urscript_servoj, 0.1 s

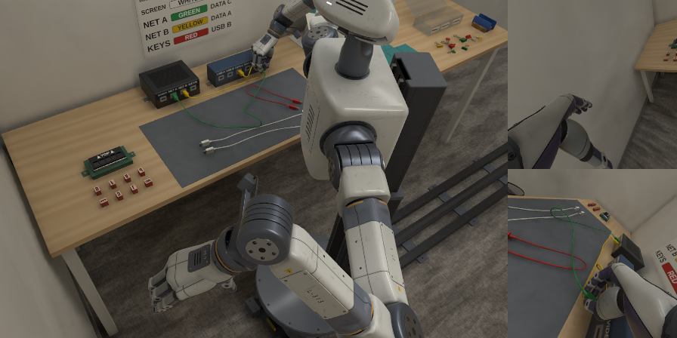R joints 70 110 -122 72 -10 57 59, 187 -668 48, 4 4 -100, 81 58 6, 8, tips 17 37 124, 25 61 126, 7 59 125, -11 43 56, -22 42 51. L joints -4 81 50 112 87 -101 16, 397 483 429, 0 0 -100, -100 0 0, 96, tips 15 12 123, 21 -106 124, 4 -106 125, -13 -107 122, -28 -104 102. Torso joints 712. Base. Camera 344 806 1097, -7 -66 -75, -100 5 4
servoj([1.2177, 1.9135, -2.1364, 1.2504, -0.1696, 0.9929, 1.0255]) # right
rq_move(235) # right
set_thumb([0.017, 0.037, 0.124]) # right
set_index([0.025, 0.061, 0.126]) # right
set_middle([0.007, 0.059, 0.125]) # right
set_ring([-0.011, 0.043, 0.056]) # right
set_little([-0.022, 0.042, 0.051]) # right
servoj([-0.0702, 1.4151, 0.8729, 1.9587, 1.5185, -1.7542, 0.2707]) # left
rq_move(0) # left
set_thumb([0.015, 0.012, 0.123]) # left
set_index([0.021, -0.106, 0.124]) # left
set_middle([0.004, -0.106, 0.125]) # left
set_ring([-0.013, -0.107, 0.122]) # left
set_little([-0.028, -0.104, 0.102]) # left
set_torso([0.712])
set_base([0.000, 0.000, 0.0000])

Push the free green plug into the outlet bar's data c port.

servoj([1.2241, 1.8643, -2.1451, 1.1705, -0.1892, 1.0938, 0.9559]) # right
rq_move(255) # right
set_thumb([0.017, 0.055, 0.117]) # right
set_index([0.022, 0.048, 0.122]) # right
set_middle([0.006, 0.050, 0.121]) # right
set_little([-0.022, 0.041, 0.051]) # right
servoj([-0.0705, 1.4161, 0.8722, 1.9590, 1.5187, -1.7533, 0.2717]) # left
set_base([0.000, 0.000, -0.0001])
